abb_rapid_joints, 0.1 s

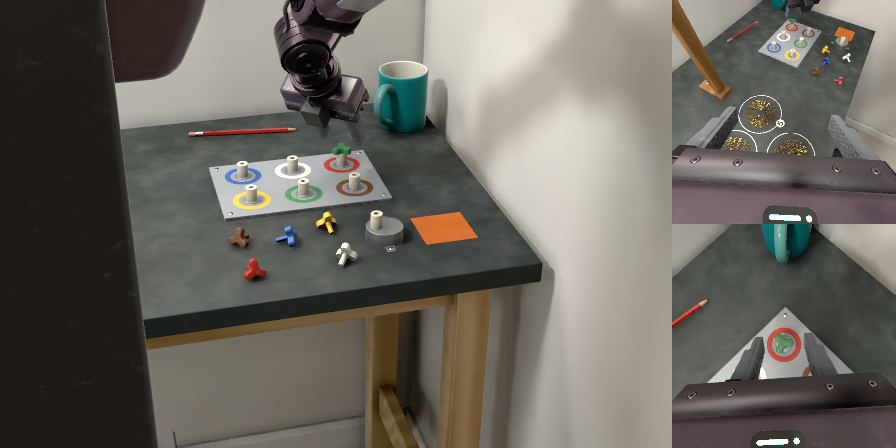R joints 46 43 -75 62 -31 -42 -55, 602 -392 63, 42 -35 -84, -65 -76 0, 48. L joints 5 60 -42 118 -29 -7 -142, 402 82 205, 35 -72 -60, -91 -42 -2, 110. Torso joints 904. Camera -745 -58 708, 84 -20 -50, -24 -97 -1
T_ROB_R: MoveAbsJ [45.8,42.6,-74.8,61.5,-31.1,-41.6,-55.2], vmax, fine, tool0;
T_ROB_R: g_MoveTo 47.6;
T_ROB_L: MoveAbsJ [5.4,60.1,-41.7,118.1,-28.9,-6.8,-141.7], vmax, fine, tool0;
T_ROB_L: g_MoveTo 110.0;
Set_torso [904.3];

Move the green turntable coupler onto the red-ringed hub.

T_ROB_R: MoveAbsJ [46.2,47.8,-70.9,72.5,-39.1,-46.5,-50.3], vmax, fine, tool0;
T_ROB_L: MoveAbsJ [5.3,60.1,-41.7,118.1,-28.9,-6.8,-141.7], vmax, fine, tool0;
